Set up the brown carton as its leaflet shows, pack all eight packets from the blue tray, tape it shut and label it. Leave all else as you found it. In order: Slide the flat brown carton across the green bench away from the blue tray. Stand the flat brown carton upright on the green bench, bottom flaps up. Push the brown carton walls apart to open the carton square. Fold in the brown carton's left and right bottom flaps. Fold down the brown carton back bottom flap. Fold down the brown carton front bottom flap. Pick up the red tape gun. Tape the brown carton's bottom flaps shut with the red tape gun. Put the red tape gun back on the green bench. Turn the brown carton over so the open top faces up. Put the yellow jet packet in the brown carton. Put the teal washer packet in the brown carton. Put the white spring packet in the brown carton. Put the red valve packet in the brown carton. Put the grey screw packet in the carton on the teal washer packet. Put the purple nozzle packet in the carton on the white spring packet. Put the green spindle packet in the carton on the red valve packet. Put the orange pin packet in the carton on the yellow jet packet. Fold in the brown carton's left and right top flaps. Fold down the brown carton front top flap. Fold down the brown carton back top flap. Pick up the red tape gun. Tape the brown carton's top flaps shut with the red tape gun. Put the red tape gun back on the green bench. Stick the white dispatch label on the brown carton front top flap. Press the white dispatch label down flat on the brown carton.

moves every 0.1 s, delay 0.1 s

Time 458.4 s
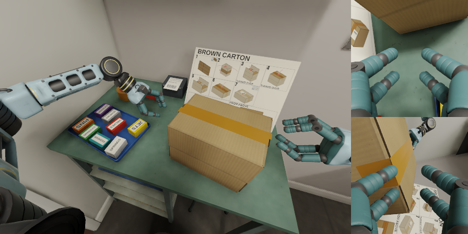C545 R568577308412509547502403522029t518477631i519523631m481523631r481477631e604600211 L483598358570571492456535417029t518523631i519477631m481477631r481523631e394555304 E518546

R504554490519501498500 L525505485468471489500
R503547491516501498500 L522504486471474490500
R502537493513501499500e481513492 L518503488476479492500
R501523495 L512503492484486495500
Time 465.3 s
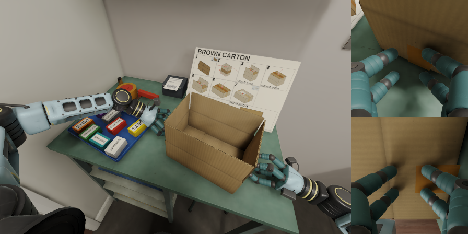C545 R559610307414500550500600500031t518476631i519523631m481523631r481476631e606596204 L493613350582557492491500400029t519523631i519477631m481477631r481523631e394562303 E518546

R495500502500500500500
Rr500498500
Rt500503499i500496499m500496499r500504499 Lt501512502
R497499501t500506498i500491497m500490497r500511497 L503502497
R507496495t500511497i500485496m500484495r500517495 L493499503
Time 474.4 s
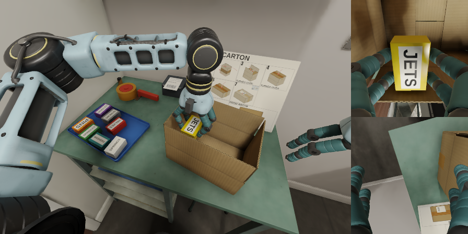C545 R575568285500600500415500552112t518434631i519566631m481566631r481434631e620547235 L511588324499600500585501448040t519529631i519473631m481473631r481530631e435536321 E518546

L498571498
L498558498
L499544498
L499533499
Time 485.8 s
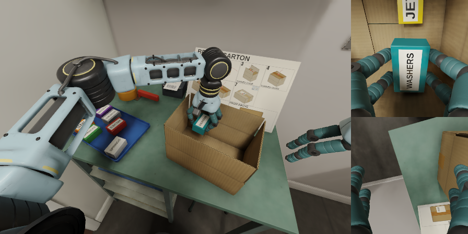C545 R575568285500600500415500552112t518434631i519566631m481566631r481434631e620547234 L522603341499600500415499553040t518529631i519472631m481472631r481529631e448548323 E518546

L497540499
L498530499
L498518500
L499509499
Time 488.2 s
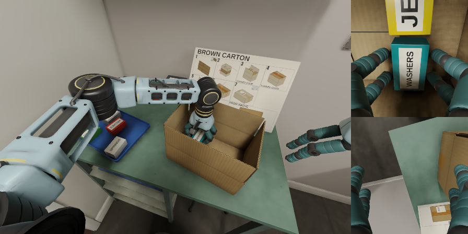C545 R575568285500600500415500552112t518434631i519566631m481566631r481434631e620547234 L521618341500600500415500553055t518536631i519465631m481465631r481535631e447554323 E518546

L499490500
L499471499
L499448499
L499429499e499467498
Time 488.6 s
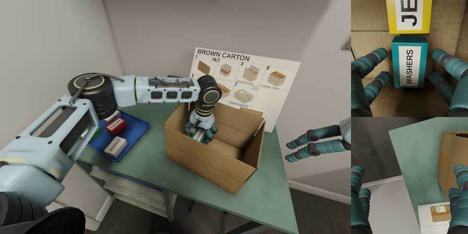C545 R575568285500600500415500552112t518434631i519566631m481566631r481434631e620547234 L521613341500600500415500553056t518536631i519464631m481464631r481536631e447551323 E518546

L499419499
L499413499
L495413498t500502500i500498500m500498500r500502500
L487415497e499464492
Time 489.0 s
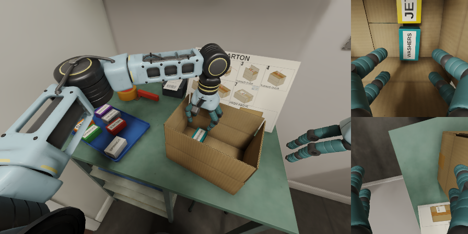C545 R575568285500600500415500552112t518434631i519566631m481566631r481434631e620547234 L521587341500600500415500553056t518536631i519464631m481464631r481536631e447539322 E518546

L468430495e480470493
L443453493500499500500e452475492
L423476491500498500500e430487490
L411492489499497500500e419499486
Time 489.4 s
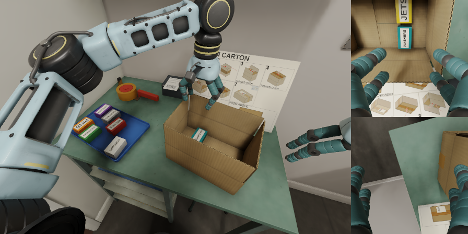C545 R575568285500600500415500552112t518434631i519566631m481566631r481434631e620547235 L510566340500600501415500552060t518538631i519462631m481462631r481538631e434531320 E518546

L408504488499497500500e417511480
L408514488499496501500e420519474
L411524488499495501500e424525467
L414533489499494501500e429529460
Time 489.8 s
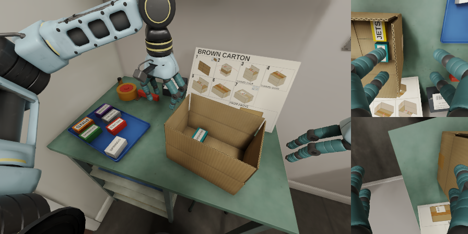C545 R575568285500600500415500552112t518434631i519566631m481566631r481434631e621547234 L481567337501600501413500549060t518538631i519462631m481462631r481538631e408535312 E518546

L418540489499493501500
L420546489499493501500
L426550489499493501500
L434553490499493501500
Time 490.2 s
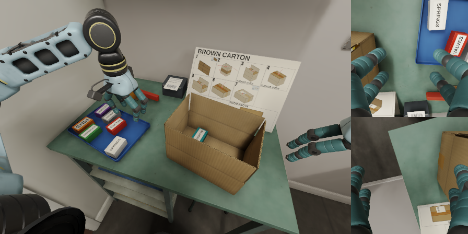C545 R575568285500600500415500552112t518434631i519566631m481566631r481434631e621547235 L455580334501600501410501543060t518538631i519462631m481462631r481538631e388546296 E518546

L450554492
L468552495
L484542497500498502500
L494526498
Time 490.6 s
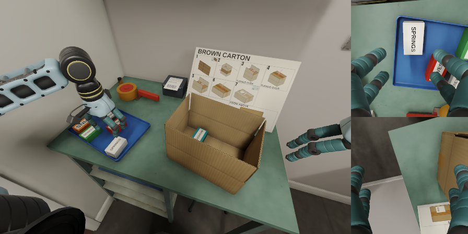C545 R575567286500600500415500552112t518434631i519566631m481566631r481434631e621547235 L439597332501600500407501538060t518538631i519462631m481462631r481538631e380552284 E518546

hold
L500502498500500500500
hold
L500499499
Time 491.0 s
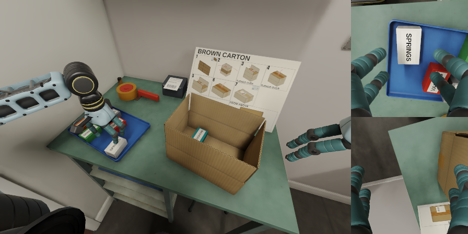C545 R575568285500600500415500552112t518434631i519566631m481566631r481434631e621547235 L438602332500600500407500537060t518538631i519462631m481462631r481538631e380552283 E518546

hold
L500502499
L500514499
L500527498
L499535498
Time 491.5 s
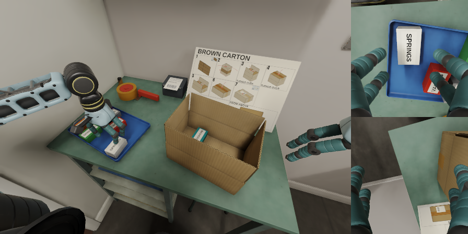C545 R575568285500600500415500552112t518434631i519566631m481566631r481434631e621547235 L438604332500600500407500537060t518538631i519462631m481462631r481538631e380552283 E518546

L499536498
L499533499
L500528499
L500519499
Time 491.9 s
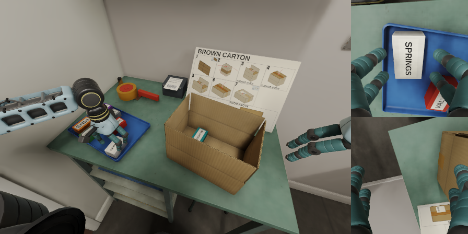C545 R575568285500600500415500552112t518434631i519566631m481566631r481434631e621547235 L438616332500600500407500537060t518538631i519462631m481462631r481538631e380553283 E518546

hold
hold
Lt501495500i500505500m500505500r500495500
hold
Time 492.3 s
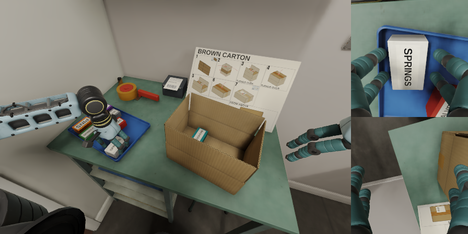C545 R575568285500600500415500552112t518434631i519566631m481566631r481434631e621547235 L438619332500600500407500537060t518538631i519462631m481462631r481538631e380554283 E518546

Lt500495500i500505500m500505500r500495500
Lt500495500i500505500m500505500r500495500
Lt500495500i500505500m500505500r500495500
Lt500495500i500505500m500505500r500495500
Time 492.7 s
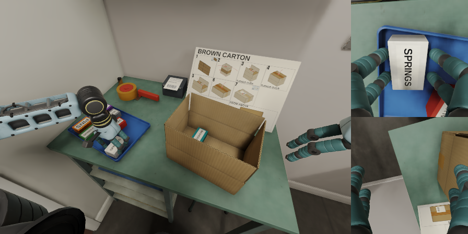C545 R575568285500600500415500552112t518434631i519566631m481566631r481434631e621547235 L438619332500600500407500537047t519531631i519468631m481468631r481532631e380554283 E518546

Lt500495500i500505500m500505500r500495500
Lt500499500i500501500m500501500r500499500
Lt500496500i500508499m500507499r500493499
Lt500492498i500514497m500514497r500487497
Lt500489497i500518495m500518495r500483495
hold
Lr500484496
Lm500516496
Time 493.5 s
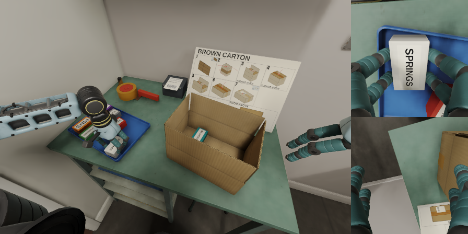C545 R575568285500600500415500552112t518434631i519566631m481566631r481434631e621547235 L438619332500600500407500537040t519528630i519471631m481472631r481528631e380554283 E518546

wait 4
L501499499
hold
hold
L501499499
hold
hold
L500481499
L501462499
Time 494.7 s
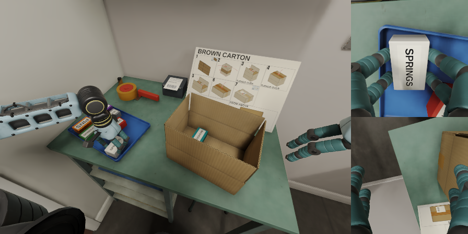C545 R575568285500600500415500552112t518434631i519566631m481566631r481434631e621547235 L439618332500600500407500537040t519528630i519471631m481472631r481528631e380554283 E518546

L505442499500501500500
L512433498500502500500
L528430498500504500500
L543431497500505500500e524481539
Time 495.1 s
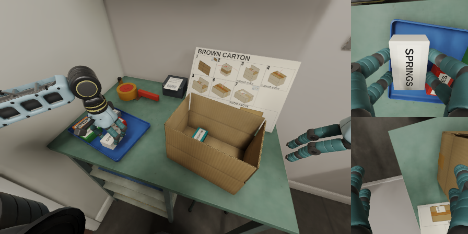C545 R575568285500600500415500552112t518434631i519566631m481566631r481434631e621547235 L442598332500600500408500539040t519528630i519471631m481472631r481528631e381551286 E518546

L557433497500507500500
L564436497500507501500
L569440496500508501500
L574446495500507500500
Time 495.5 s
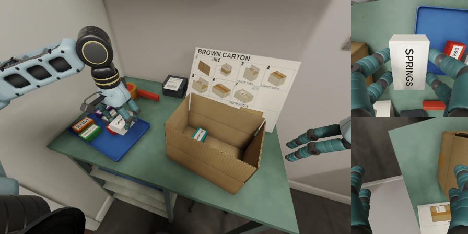C545 R575568285500600500415500552112t518434631i519566631m481566631r481434631e621547235 L461578331499600500411499546040t519528630i519471631m481472631r481528631e393543302 E518546

L578457495500506499500e565469543
L581468495500504499500e570470536
L583480496500503499500e573475530
L585490496e576481524
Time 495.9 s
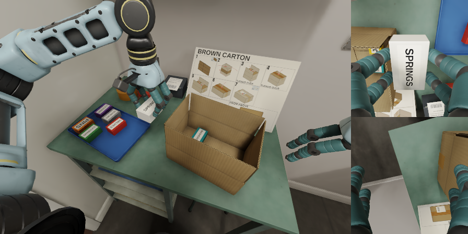C545 R575568285500600500415500552112t518434631i519566631m481566631r481434631e621547235 L486566330499600500414499550040t519528630i519471631m481472631r481528631e415533315 E518546

L586495496500502499500e579485517
L586498495e581488510
L586499495e582490502
L586500495501501499500e582493494
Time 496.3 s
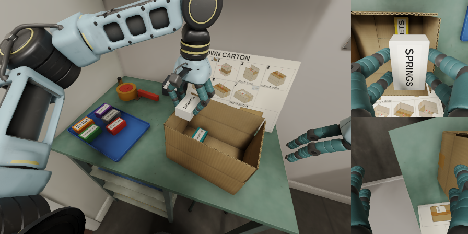C545 R575568285500600500415500552112t518434631i519566631m481566631r481434631e620547235 L514564329499600499414500552040t519528630i519471631m481472631r481528631e441528319 E518546

L584505495
L580513496
L561534497
L540555498
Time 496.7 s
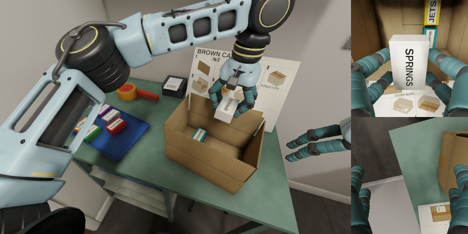C545 R575568285500600500415500552112t518434631i519566631m481566631r481434631e620547235 L539568328499600499415499552040t519528630i519471631m481472631r481528631e466529315 E518546

L519571499e512532505
L507579499e501532508
L501581499
L499580498
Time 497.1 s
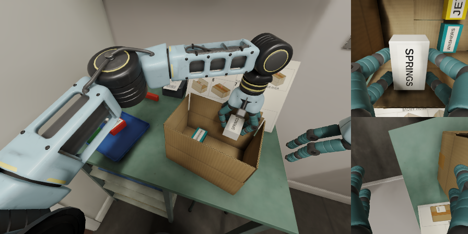C545 R575568285500600500415500552112t518434631i519566631m481566631r481434631e620547235 L545592328499600500415499552040t519528630i519471631m481472631r481528631e469539316 E518546

L499570499
L499558499
L498543499
L498532499
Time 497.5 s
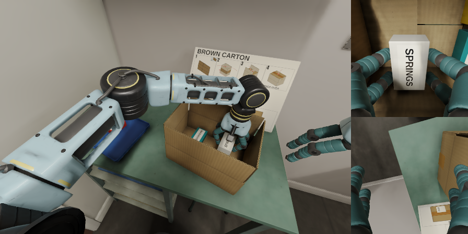C545 R575568285500600500415500552112t518434631i519566631m481566631r481434631e620547234 L545613328499600500415500552040t519528630i519471631m481472631r481528631e469549318 E518546

L498519499
hold
hold
hold
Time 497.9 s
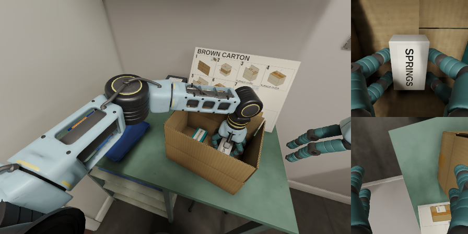C545 R575568285500600500415500552112t518434631i519566631m481566631r481434631e620547235 L545618328500600500415500552040t519528630i519471631m481472631r481528631e469552318 E518546

hold
hold
hold
L498499499
L497499499
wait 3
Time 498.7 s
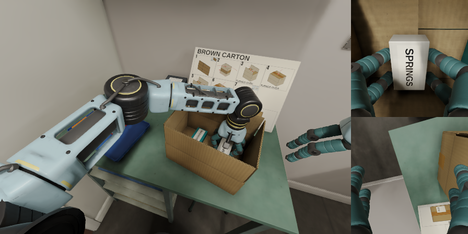C545 R575568285500600500415500552112t518434631i519566631m481566631r481434631e620547235 L544618328500600500415500552042t519529631i519471631m481471631r481529631e469552318 E518546

hold
Lt500495499i500508498m500508498r500492498
Lt500501500i500501500m500501500r500501500
Lt500502500i500498500m500498500r500502500
Lt500504500i500496500m500496500r500504500
Lt500506500i500493500m500493500r500506500
Lt500506500
Li500496500
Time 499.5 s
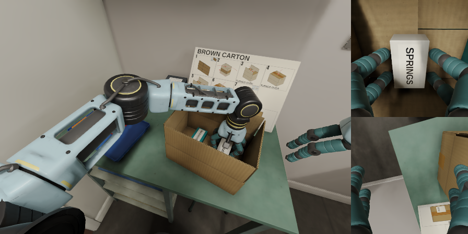C545 R575568285500600500415500552112t518434631i519566631m481566631r481434631e620547235 L544618328500600500415500552054t519535631i519465631m481465631r481534631e469552318 E518546

Li500499500
L499490499e501492499
L499473499
L499452500
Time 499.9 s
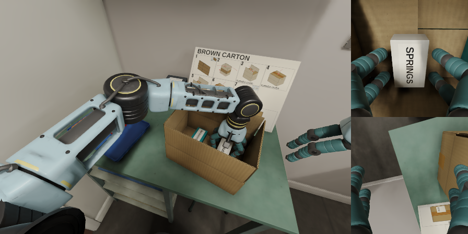C545 R575567285500600500415500552112t518434631i519566631m481566631r481434631e620547235 L544615328500600500415500552056t519536631i519464631m481464631r481536631e469549318 E518546

L499433500
L499422499e501465495
L499417499e503463492
L496416499e504462490
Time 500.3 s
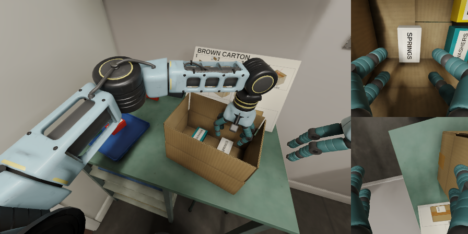C545 R575568285500600500415500552112t518434631i519566631m481566631r481434631e620547235 L545592328500600500415500552056t519536631i519464631m481464631r481536631e469539317 E518546

L492417500e504465489
L477428504500497500500t500512500i500488500m500488500r500512500e488469495
L455447511500494500500t500516500i500484500m500484500r500516500e465478505
L433468517500491500500t500513500r500514500e443487513
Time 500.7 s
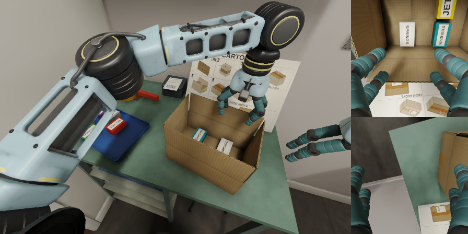C545 R575568285500600500415500552112t518434631i519566631m481566631r481434631e620547235 L539568330500600501414500550074t519546631i519456631m481455631r481544631e464529315 E518546

L420485521499490500500e429496514
L414495522499489501500
L413500522499488501500
L414502521500487501500
